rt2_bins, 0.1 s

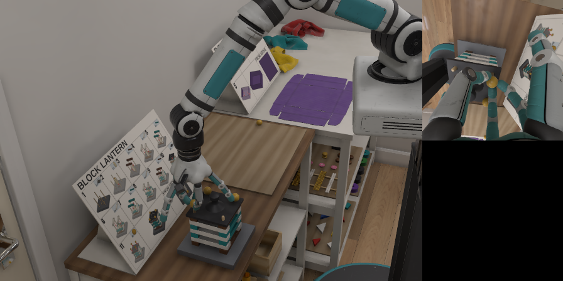R 561 318 170, 0 0 -100, 57 -82 0, 19, tips 0 -18 146, 93 -30 143, 10 13 147, -10 14 146, -95 -31 143. Base. Camera 230 1394 1074, 21 -82 -54, -98 -22 -5

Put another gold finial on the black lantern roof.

0 128 128 125 128 128 128 249 128 127 128 128 128 128 129 128 128 128 128 128 128 128 128 128 128 128
